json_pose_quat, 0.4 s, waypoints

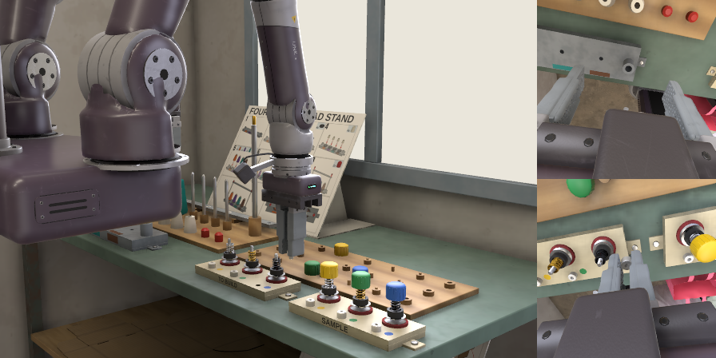R 376 -128 82, 0 0 -100, 0 -100 0, 13. L 396 311 190, 0 0 -100, 0 -100 0, 94. Base. Camera -360 -944 385, 63 75 -17, 76 -65 -1
{"right": {"position": [0.376, -0.128, 0.082], "rotation": [0.001, 1.000, -0.001, -0.002], "gripper": 0.013}, "left": {"position": [0.396, 0.311, 0.190], "rotation": [0.000, 1.000, 0.000, -0.002], "gripper": 0.094}, "base": [0.000, 0.000, 0.000]}

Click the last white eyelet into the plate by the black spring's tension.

{"right": {"position": [0.333, -0.092, 0.050], "rotation": [0.001, 1.000, -0.004, -0.003], "gripper": 0.000}, "left": {"position": [0.396, 0.310, 0.190], "rotation": [0.000, 1.000, 0.000, -0.001]}}
